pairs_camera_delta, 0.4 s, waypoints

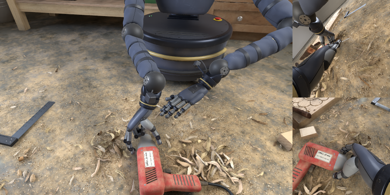R -2 167 656, 35 92 17, -93 33 14, 83, tips 15 -2 124, 24 96 125, 6 96 125, -10 40 66, -22 39 60. L 146 59 778, -15 82 55, 89 -13 45, 28, tips 56 -104 74, 27 -141 101, 5 -153 102, -17 -145 97, -40 -123 85. Camera 586, -1 -78 -62

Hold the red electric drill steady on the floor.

R: position x=+3 y=+7 z=+3 rotation rx=+0.3 ry=+0.1 rz=-0.1 grip=+1 thumb thumb_x=+0 thumb_y=+0 thumb_z=+1 index index_x=+0 index_y=+0 index_z=+0 middle middle_x=+0 middle_y=+0 middle_z=+0 ring ring_x=+0 ring_y=+0 ring_z=+0 little little_x=+0 little_y=+0 little_z=+0 | L: position x=+0 y=+0 z=+0 grip=-1 thumb thumb_x=-2 thumb_y=-1 thumb_z=+0 index index_x=+0 index_y=-3 index_z=-3 middle middle_x=+0 middle_y=+0 middle_z=+0 ring ring_x=+0 ring_y=+0 ring_z=+0 little little_x=+0 little_y=+0 little_z=+1
